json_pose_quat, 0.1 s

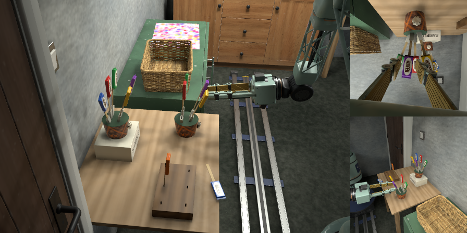R 539 -612 964, 96 25 -14, -22 96 17, 48. Base. Camera 303 482 1687, 27 -75 -61, -94 -34 1
{"arm": {"position": [0.539, -0.612, 0.964], "rotation": [0.640, -0.030, 0.755, 0.139], "gripper": 0.048}, "base": [0.000, 0.000, 0.000]}

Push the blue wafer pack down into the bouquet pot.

{"arm": {"position": [0.506, -0.617, 0.972], "rotation": [0.639, -0.034, 0.756, 0.139]}}
